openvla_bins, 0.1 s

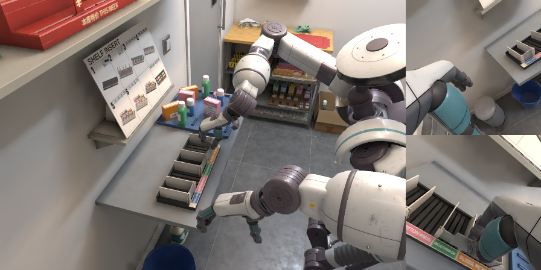R 34 45 1328, 1 77 63, -95 -18 24, 0, tips 21 49 153, 28 66 155, 5 68 154. L 75 255 837, 0 80 60, 95 19 -26, 119, tips 22 14 152, 30 -130 154, 6 -130 154. Base. Camera 972, 0 -80 -61

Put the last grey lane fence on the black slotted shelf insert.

120 137 114 129 129 127 0 128 128 128 128 128 128 128 128 128 128 128 128 128 128 128 255 128 128 128 128 128 128 128 128 128 128 128 128
